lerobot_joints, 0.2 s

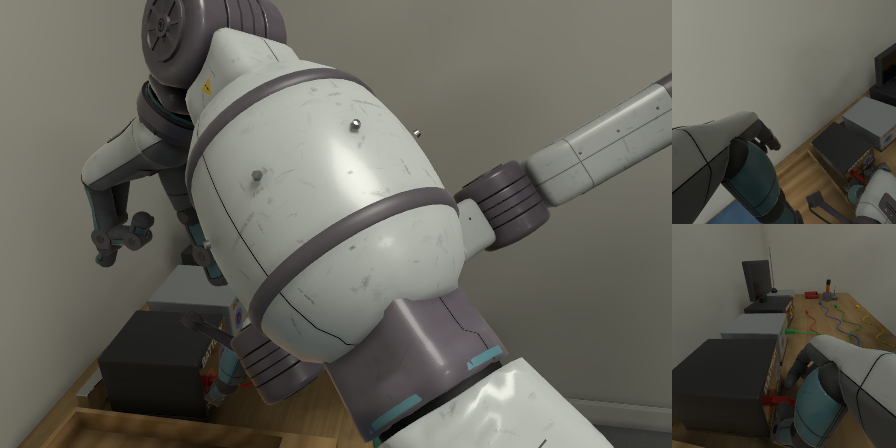R joints 65 -13 -75 57 3 -107 157, 759 211 57, 57 4 -82, 6 -100 -1, 11, tips 24 36 133, 26 80 135, 9 54 93. L joints 60 48 -28 105 48 -92 30, 730 336 333, 0 0 -100, -100 0 0, 83, tips 21 14 152, 22 -126 154, 8 -54 93. Torso joints 554. Base. Camera 394 717 594, 30 -85 -43, -95 -32 -3
{"right_j1.pos": 65.3, "right_j2.pos": -12.7, "right_j3.pos": -74.7, "right_j4.pos": 57.0, "right_j5.pos": 3.2, "right_j6.pos": -107.1, "right_j7.pos": 157.1, "right_grip.pos": 9, "right_thumb_x.pos": 24.3, "right_thumb_y.pos": 35.9, "right_thumb_z.pos": 133.1, "right_index_x.pos": 26.2, "right_index_y.pos": 80.2, "right_index_z.pos": 135.3, "right_middle_x.pos": 8.9, "right_middle_y.pos": 54.3, "right_middle_z.pos": 92.5, "left_j1.pos": 60.0, "left_j2.pos": 47.7, "left_j3.pos": -27.9, "left_j4.pos": 105.3, "left_j5.pos": 47.8, "left_j6.pos": -92.0, "left_j7.pos": 30.0, "left_grip.pos": 70, "left_thumb_x.pos": 21.4, "left_thumb_y.pos": 13.7, "left_thumb_z.pos": 151.9, "left_index_x.pos": 21.8, "left_index_y.pos": -125.5, "left_index_z.pos": 154.1, "left_middle_x.pos": 8.2, "left_middle_y.pos": -54.2, "left_middle_z.pos": 93.4, "t1.pos": 553.9, "forward.pos": 0.0, "left.pos": 0.0, "turn_left.pos": 0.0}

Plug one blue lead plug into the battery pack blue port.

{"right_j1.pos": 64.4, "right_j2.pos": -6.5, "right_j3.pos": -76.4, "right_j4.pos": 69.7, "right_j5.pos": 4.0, "right_j6.pos": -109.1, "right_j7.pos": 153.7, "right_grip.pos": 9, "right_thumb_x.pos": 24.4, "right_thumb_y.pos": 36.1, "right_thumb_z.pos": 133.0, "right_index_x.pos": 26.2, "right_index_y.pos": 80.1, "right_index_z.pos": 135.3, "right_middle_x.pos": 8.9, "right_middle_y.pos": 54.3, "right_middle_z.pos": 92.7, "left_j1.pos": 60.0, "left_j2.pos": 47.6, "left_j3.pos": -28.0, "left_j4.pos": 105.3, "left_j5.pos": 47.8, "left_j6.pos": -92.1, "left_j7.pos": 30.0, "left_grip.pos": 70, "left_thumb_x.pos": 21.3, "left_thumb_y.pos": 13.5, "left_thumb_z.pos": 151.9, "left_index_x.pos": 21.6, "left_index_y.pos": -129.5, "left_index_z.pos": 152.5, "left_middle_x.pos": 8.2, "left_middle_y.pos": -54.2, "left_middle_z.pos": 93.3, "t1.pos": 553.9, "forward.pos": 0.0, "left.pos": -0.1, "turn_left.pos": 0.0}
